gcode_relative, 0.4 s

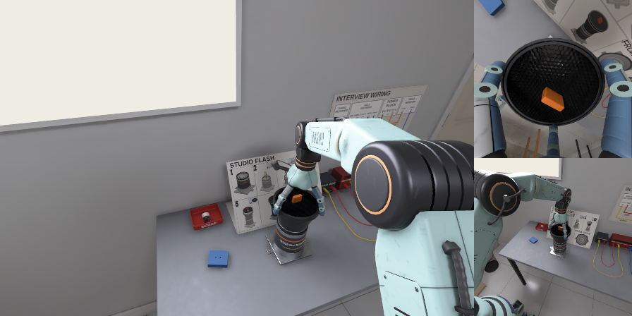R 575 -40 234, 1 0 -100, 39 -92 0, 142, tips 0 -84 145, 76 40 144, -70 41 146. Base. Camera 61 203 748, 84 -7 -54, -8 -100 0

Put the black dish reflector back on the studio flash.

G91 G1 X-0.5 Y0.1 Z28.6 A-0.1 B-1.0 C0.4 S142.1
M100 (thumb) 0.0 -13.8 -8.3
M100 (index) 8.7 9.5 -6.8
M100 (middle) -14.0 7.1 -9.8
